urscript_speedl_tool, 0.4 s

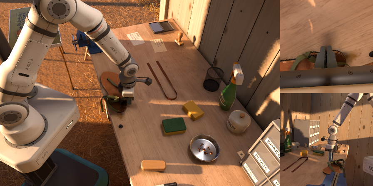R -46 838 667, -1 100 0, -1 0 -100, 3. Camera 1748, 0 76 65, 100 0 0

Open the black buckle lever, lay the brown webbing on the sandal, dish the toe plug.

speedl(in_tool([0.000, 0.000, 0.000, 0.00, 0.00, 0.00]), a=5)
rq_move(254)
